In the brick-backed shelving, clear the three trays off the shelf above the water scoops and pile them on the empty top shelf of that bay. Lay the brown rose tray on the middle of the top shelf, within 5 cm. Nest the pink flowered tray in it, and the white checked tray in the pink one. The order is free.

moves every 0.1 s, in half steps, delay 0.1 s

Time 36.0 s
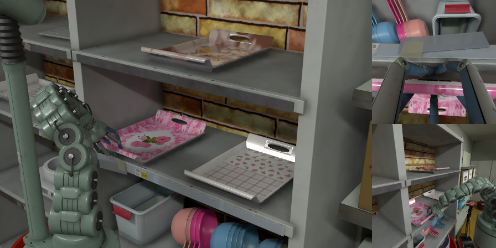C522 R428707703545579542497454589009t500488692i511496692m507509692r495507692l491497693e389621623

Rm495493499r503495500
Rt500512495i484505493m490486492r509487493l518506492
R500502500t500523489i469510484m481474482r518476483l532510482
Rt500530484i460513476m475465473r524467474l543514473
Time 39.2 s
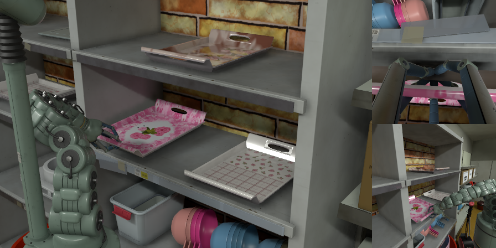C522 R428699703554566552492443582000t500491690i510497691m504506692r499502690l494498692e379624614

Re504482504
R500492498e508480508
R506486498510498491500e512470505
R514480497510492491500i460514476m477467476l541514473e514478495
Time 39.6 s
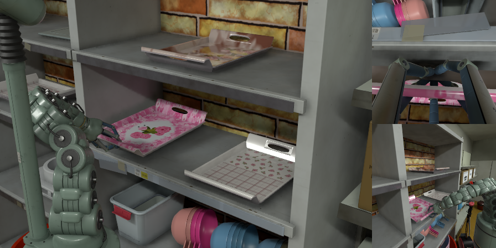C522 R428698703553567552492443582000t500492690i510497691m504506692r499502690l494498692e381622615

R530458496507488490500e513480479
R544434496509484489500e522466469
R557426483509480489500e538456456
R562422470507478490500e549450441
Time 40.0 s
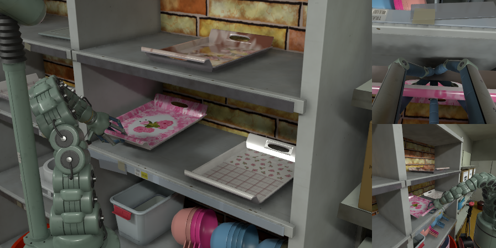C522 R436690702549567556484443581000t500491690i510497691m504505691r499502690l494498692e391611614

R562414458510476491500e556448427
R555420445510476491500e555450415
R548424431510476491500t500526487i460514477m478467477r521471478e555454401
R538424426512474491500i460514476m478467477e554460391
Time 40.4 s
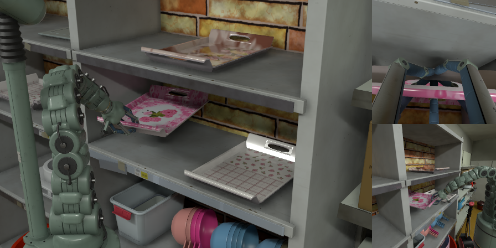C522 R448675693538568563470445578000t500491690i510497691m504506691r499502690l494498692e410598600

R531428418512474491500i460514476m478467477e554470383
R525430414512476493500i460514476m478467477e555478379
R519436409512476493500i460514476m478467477e551490375
R513438405512476493500i460514476m478467477e549502373
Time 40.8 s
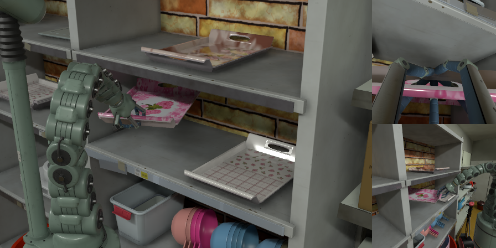C522 R454662676527568569456445571000t500491690i510497691m504506692r499502690l494498692e429590576

R507440403512476495500i460514476m478467477e549514371
R503442404514474495500i460515476m478467477e547526375
R499446404514474495500i460515476m478467477e543538381
R492450402514474497500i460515476m478467477e544550391
